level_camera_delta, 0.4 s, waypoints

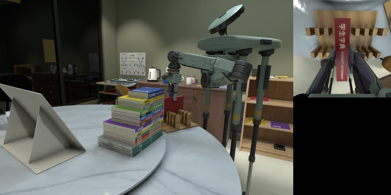R 165 235 1125, -1 100 0, -49 -1 87, 28. Base. Camera 379, 0 21 98, 100 -1 0

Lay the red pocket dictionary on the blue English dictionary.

R502434466516494515472 B500500500
